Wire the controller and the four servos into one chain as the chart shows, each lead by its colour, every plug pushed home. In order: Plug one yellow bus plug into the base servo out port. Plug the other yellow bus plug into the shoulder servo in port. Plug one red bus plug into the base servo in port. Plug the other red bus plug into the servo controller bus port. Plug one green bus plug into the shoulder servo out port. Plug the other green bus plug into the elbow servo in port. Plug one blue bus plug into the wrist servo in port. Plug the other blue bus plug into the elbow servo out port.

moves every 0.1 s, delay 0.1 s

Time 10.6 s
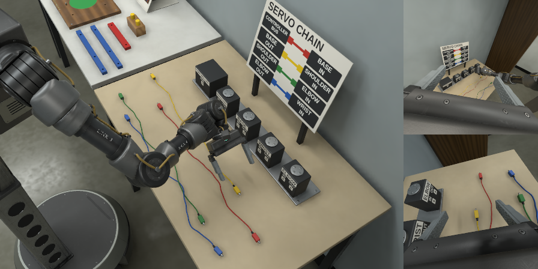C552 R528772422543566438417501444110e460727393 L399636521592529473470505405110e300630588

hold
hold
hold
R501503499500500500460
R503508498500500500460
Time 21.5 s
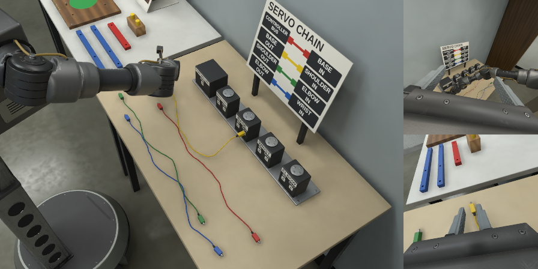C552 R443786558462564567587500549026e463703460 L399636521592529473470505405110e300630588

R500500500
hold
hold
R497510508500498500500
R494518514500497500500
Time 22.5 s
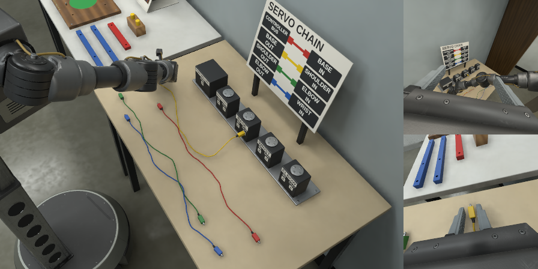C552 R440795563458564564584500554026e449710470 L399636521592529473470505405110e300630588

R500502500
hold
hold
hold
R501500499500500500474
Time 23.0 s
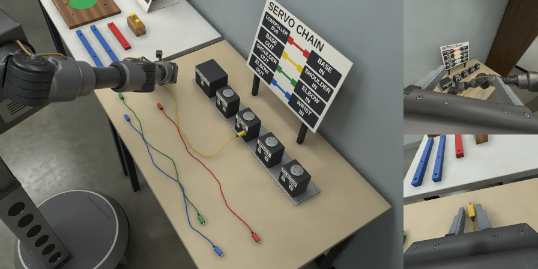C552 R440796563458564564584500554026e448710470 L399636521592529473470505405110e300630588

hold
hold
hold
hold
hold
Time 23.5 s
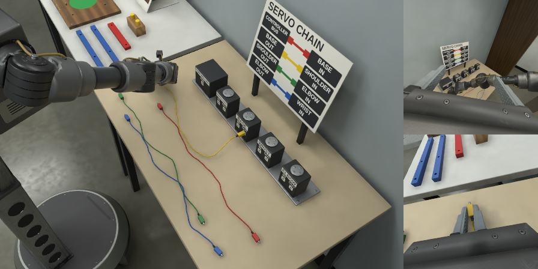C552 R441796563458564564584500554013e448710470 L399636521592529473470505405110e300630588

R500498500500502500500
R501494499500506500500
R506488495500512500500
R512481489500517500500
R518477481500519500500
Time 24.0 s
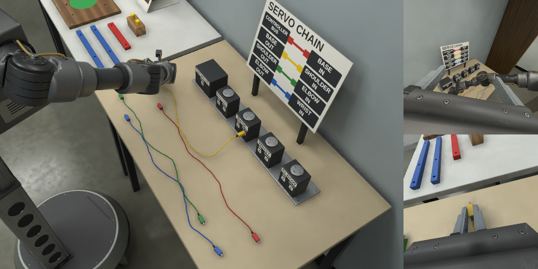C552 R441794562464565567588500547013e454709466 L399636521592529472470505405110e300630588

R522476473500520501500
R525480468501521501500
R526484466501521500500
R528487465500521500500
R529489465500520500500
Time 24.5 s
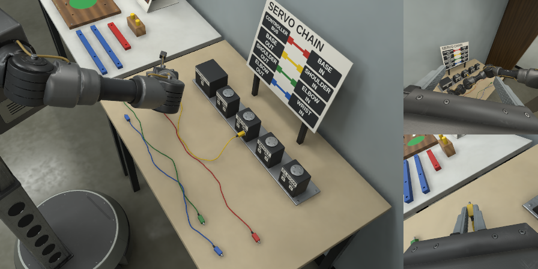C552 R451784551487564575598500517013e471706444 L399636521592529472470505405110e300630588

R530492465500520500500
R530494464500520500500e510498467
R531495464500521500500e508498469
R531497463500521500500e505500471
R532499464500521500500e503501472
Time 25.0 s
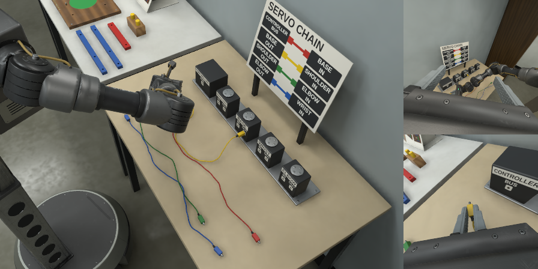C552 R468779532516564575598500478013e478705426 L399636521592529472470505405110e300630588

R534499464500521500500e502501475
R534502465500521500500e501502478
R535504467500521499500e500502482
R537507470500521499500
R540510475500521500500
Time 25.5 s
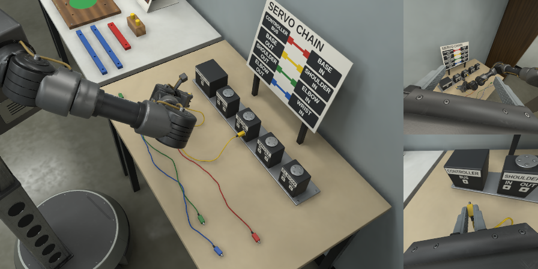C552 R485780514542564564584500445013e479705414 L399636521592529472470505405110e300630588

R539512484500521500500
R535512494500521500500
R526509502500519500500
R518505504499515500500
R509502503499510500500
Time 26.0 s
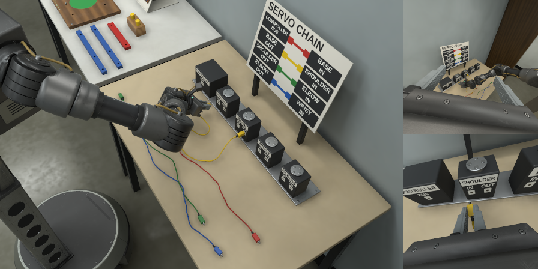C552 R502784507560564548562501421013e476710416 L399636520592529473470505405110e300630588

hold
hold
hold
hold
hold
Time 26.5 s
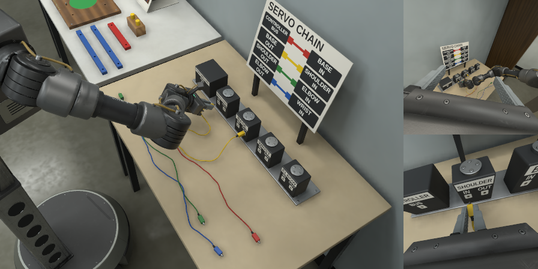C552 R505785508565565540552500415013e474712419 L399636521592529473470505405110e300630588

hold
hold
R500499501
hold
hold
hold
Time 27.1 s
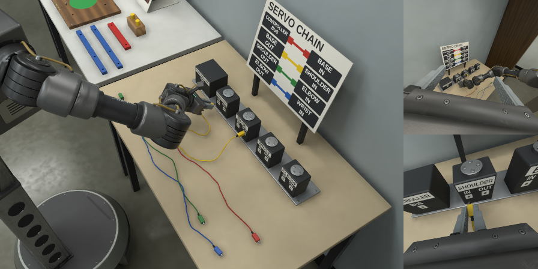C552 R505785509565565540552500415013e474712419 L399636521592529473470505405110e300630588

R503500502
R507500503
R509499504
R508499505
R508499505
R509500505
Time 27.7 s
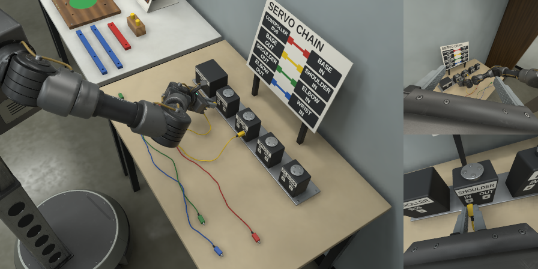C552 R508785511565565540552500415013e474711421 L399636521592529473470505405110e300630588

R510500506
R512500507501500499500
R512500507
hold
R503500501
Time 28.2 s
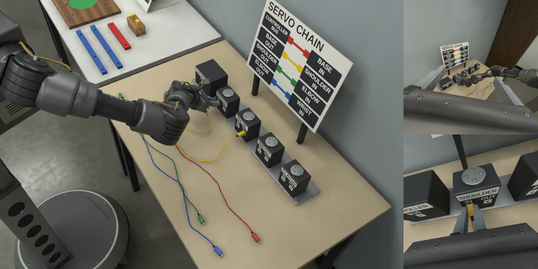C552 R511785512565565540552500415013e474711423 L398636520592529473470506405110e300630588

R499500499
R498500498
hold
hold
R498500499500500500513
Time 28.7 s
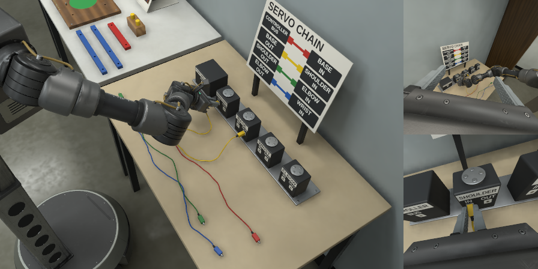C552 R511785512565564540552500415013e474711422 L399636521592529473470505405110e300630588

hold
hold
hold
R500499500
R498495499
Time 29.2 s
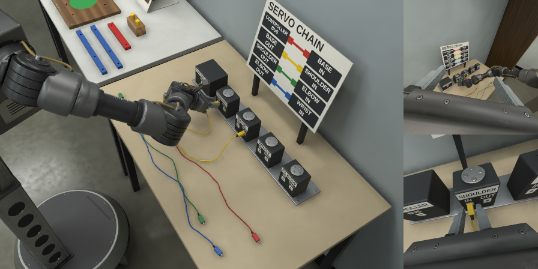C552 R510785512565564540552500415026e474711422 L399636521592529473470505405110e300630588

R494489495500501500500
R490481485500504500500
R488477474500508500500
R492479458500512500500
R499485447500516500500
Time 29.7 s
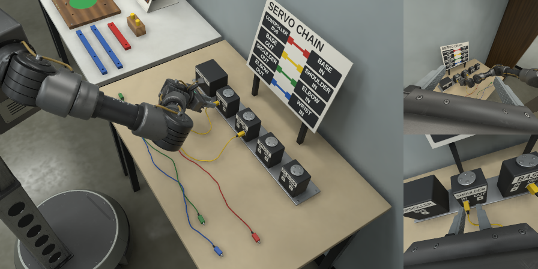C552 R506778504568564536546500411026e476710416 L399636521592529472470505405110e300630588

R506492439500519500500
R510496437500520500500
R513499437500519500500
R515500437499519500500
R516500438499519500500
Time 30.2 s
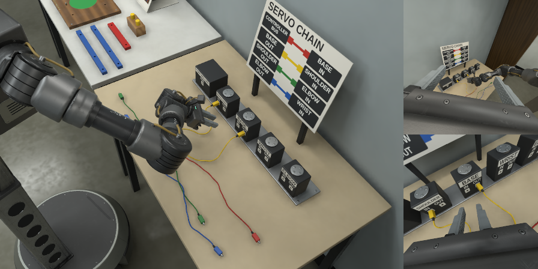C552 R510774474575564513517501401026e475710397 L399636521592529472470505405110e300630588

R515502439500519500500
R516502438500519500500
R516503439500519500500
R516504440499519499500
R517504440499519499500
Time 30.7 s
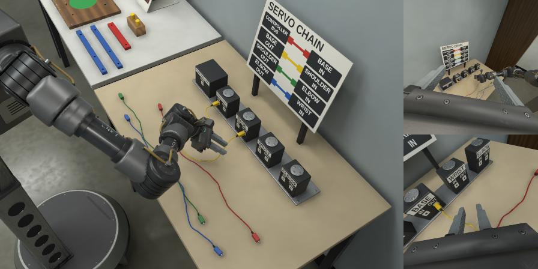C552 R518775447576565491487501401026e468713380 L399636521592529472470505405110e300630588

R517504440500519500500
R516505440500519500500
R516506440500519500500
R517506442499519499500
R517507442499519500500
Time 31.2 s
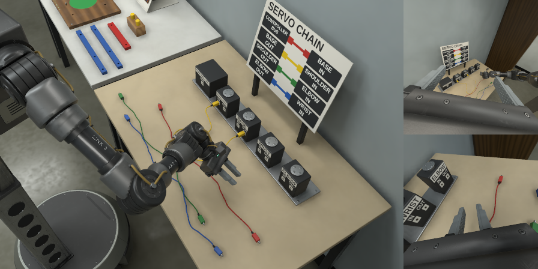C552 R528778414567565464453501412026e459716369 L399636521592529472470505405110e299630588

R516508443500518500500
R516510443500519500500
R516512444500519500500
R514513451500519500500
R511513461500518500500
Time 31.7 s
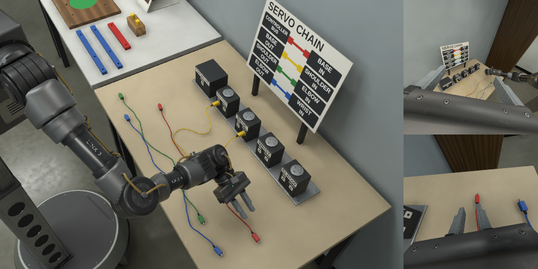C552 R537783385552565444427500432026e455719367 L399636521592529473470505405110e300630588

R507513476500515499500
R504510487500511499500
R501506496
R500502500499502500500
R500500501
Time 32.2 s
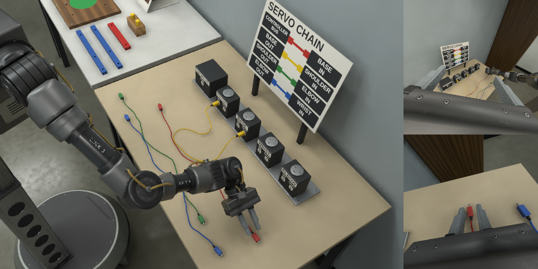C552 R540788375541564435415500447026e457721373 L399636521592529473470505405110e300630588

R500499501500500500500
hold
hold
R505508497
R510516495e505503515
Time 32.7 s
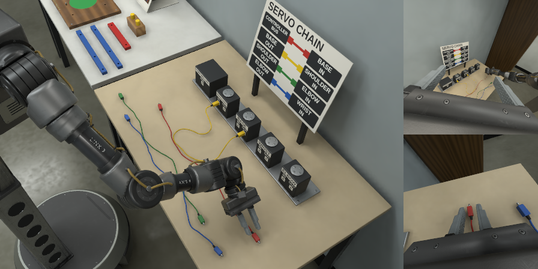C552 R540788376540564435415500447026e457721373 L399636521592529473470505405110e300630588

R508519496
R503516499
R501511500
R499507500
R500503500
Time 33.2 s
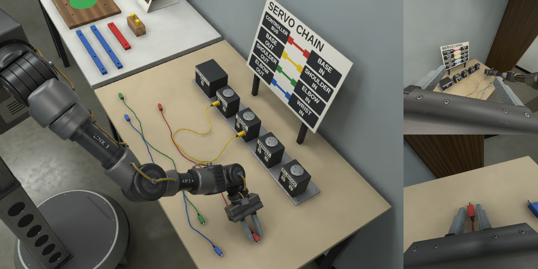C552 R542795374540564435415500447026e459723379 L399636521592529473470505405110e300630588

hold
R500500500
hold
hold
R500500500500500500474
hold
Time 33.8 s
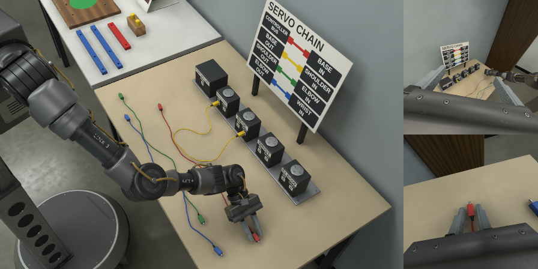C552 R542796374540564435415500447026e459723380 L399636521592529473470505405110e300630588

hold
hold
hold
hold
R500497501500498500500
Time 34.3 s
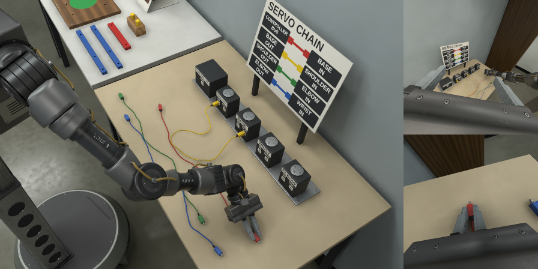C552 R542796374540564435415500447013e459723380 L399636521592529473470505405110e300630588

R500492503500495500500
R498485510500489500500
R495479520500484500500
R491477532500481500500
R488478543500480500500
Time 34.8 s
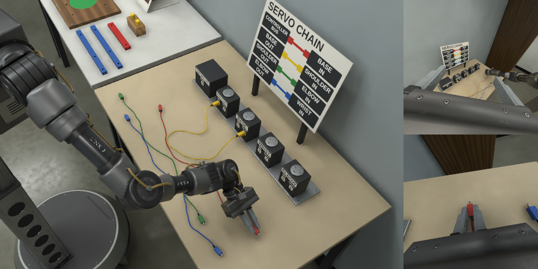C552 R541790380551564443425500434013e457721372 L399636520592529472470505405110e300630588

R485481551500479500500
R485485553500479500500
R484489554500480500500
R485490556501480500500
R485491557501479500500
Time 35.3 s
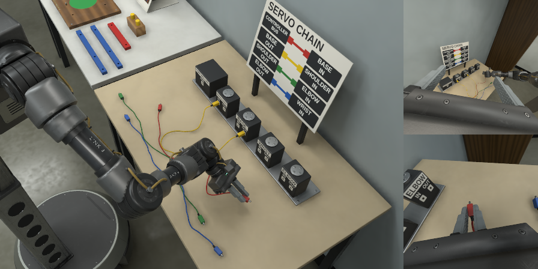C552 R533782405568564463452500412013e458715365 L399636521592529473470505405110e300630588

R484493557500479500500
R484495556500479500500
R485497557500479501500
R486498557500479501500
R486499558501480500500
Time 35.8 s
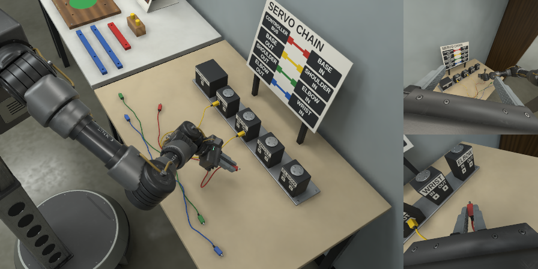C552 R525779433576564490487500401013e466709370 L399636521592529473470505405110e300630588

R487501558501480500500e511501523
R488502559500479500500e508505524
R491506558500479500500
R496508557501479500500
R503511552501479500500
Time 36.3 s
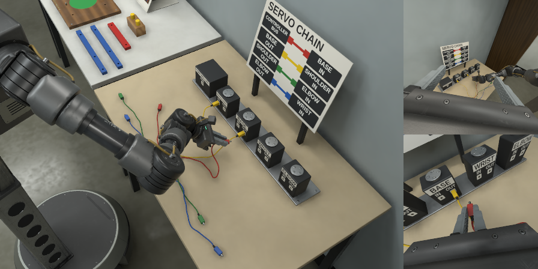C552 R519781462575564516522500402013e471710382 L399636521592529473470505405110e300630588

R510512543500479500500
R514510529500482500500
R513506518500485501500
R509502508500490501500
hold
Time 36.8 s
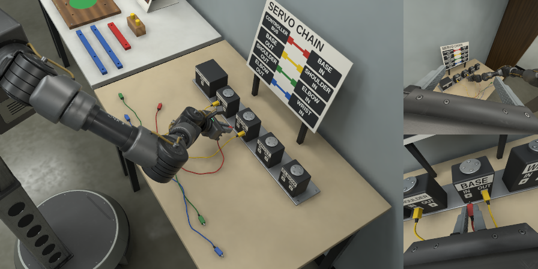C552 R523785479566564539550500414013e473711392 L399636521592529473470505405110e300630588

hold
hold
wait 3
R501500499
hold
hold
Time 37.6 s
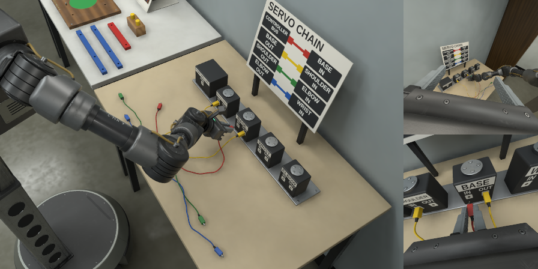C552 R524785479565565540552500415013e473711391 L399636521592529473470505405110e300630588

hold
R503500502501500499500
R506501504
R507501505
R508500505
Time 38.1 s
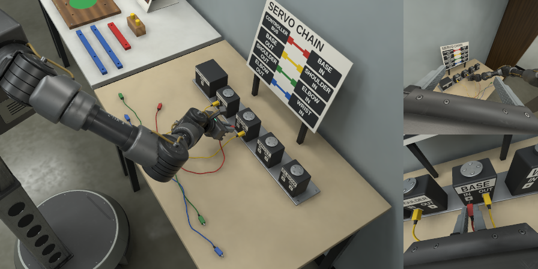C552 R526786480566564540552500415013e473711392 L399636521592529473470505405110e300630588

R508499505
R509500505
R511499506
R512499507
R512499506
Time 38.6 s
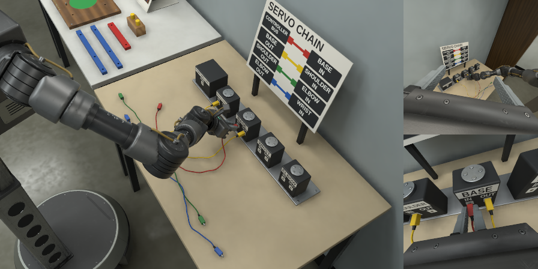C552 R528786482565565540553500415013e474711395 L398636520592529472470506405110e300630588

R510499505
R504499502
R499499499
R498499499
R498499499
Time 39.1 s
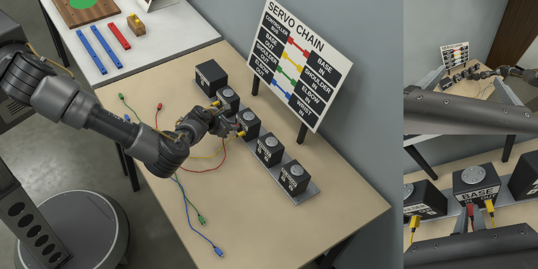C552 R529786482565564540552500415013e474711396 L399636520592529473470505405110e300630588

R499499499500500500500
hold
hold
R499499499500500500513
hold
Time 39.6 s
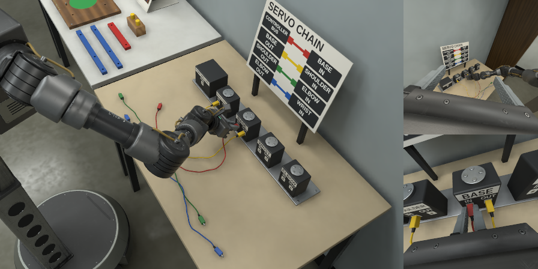C552 R529786482565564540552500415013e474712395 L399636521592529473470505405110e299630588

hold
R499499500
R498497499
R496494498
R489487496500498500500
